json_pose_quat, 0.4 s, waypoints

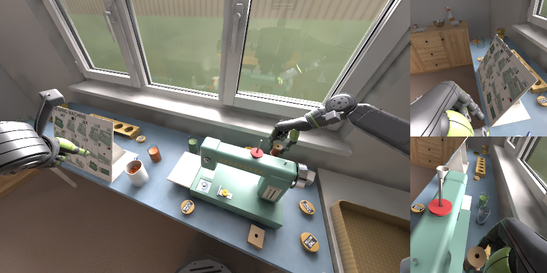R 442 -323 237, -26 24 -94, 69 72 -1, 13, tips 15 26 124, 15 65 126, 7 45 63, -10 43 56, -22 42 50. L 420 321 322, 48 -17 -86, -34 -94 0, 2, tips 15 -34 124, 16 -60 125, 7 -43 74, -10 -40 66, -21 -39 59. Base. Camera 104 -10 637, 73 -8 -68, -11 -99 0
{"right": {"position": [0.442, -0.323, 0.237], "rotation": [0.167, -0.367, -0.913, -0.063], "gripper": 0.013, "thumb": [0.015, 0.026, 0.124], "index": [0.015, 0.065, 0.126], "middle": [0.007, 0.045, 0.063], "ring": [-0.010, 0.043, 0.056], "little": [-0.022, 0.042, 0.050]}, "left": {"position": [0.420, 0.321, 0.322], "rotation": [0.045, 0.950, -0.167, 0.259], "gripper": 0.002, "thumb": [0.015, -0.034, 0.124], "index": [0.016, -0.060, 0.125], "middle": [0.007, -0.043, 0.074], "ring": [-0.010, -0.040, 0.066], "little": [-0.021, -0.039, 0.059]}, "base": [0.000, 0.000, 0.000]}

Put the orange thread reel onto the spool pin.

{"right": {"position": [0.436, -0.263, 0.331], "rotation": [0.174, -0.285, -0.941, -0.049], "gripper": 0.000, "thumb": [0.016, 0.037, 0.122], "index": [0.016, 0.055, 0.123], "little": [-0.021, 0.041, 0.051]}, "left": {"thumb": [0.016, -0.034, 0.124], "index": [0.016, -0.061, 0.125], "middle": [0.007, -0.043, 0.073]}}
